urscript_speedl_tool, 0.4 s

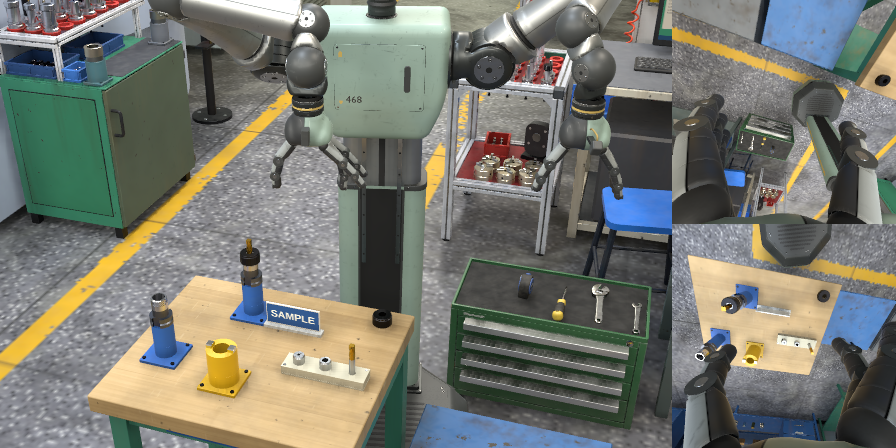R -62 752 1509, 0 100 0, 100 0 -9, 113, tips 0 -67 145, 23 102 129, 0 64 147, -23 102 129. L 451 753 1481, 0 100 0, -100 0 9, 126, tips 0 76 145, 23 -74 147, 0 -74 147, -23 -74 147. Base. Camera 1087, -1 49 87, 100 2 0

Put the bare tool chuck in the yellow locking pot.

speedl(in_tool([-0.110, -0.236, 0.058, -0.05, 0.01, 0.00]), a=5) # right
rq_move(82) # right
set_thumb([0.000, 0.019, 0.000]) # right
set_index([0.000, 0.000, 0.000]) # right
set_middle([0.000, -0.035, 0.000]) # right
set_ring([0.000, 0.000, 0.000]) # right
speedl(in_tool([-0.001, 0.000, 0.000, 0.00, 0.00, 0.00]), a=5) # left
rq_move(0) # left
set_thumb([0.000, 0.000, 0.000]) # left
set_index([0.000, 0.000, 0.000]) # left
set_middle([0.000, 0.000, 0.000]) # left
set_ring([0.000, 0.000, 0.000]) # left
set_base([0.000, 0.000, 0.000])
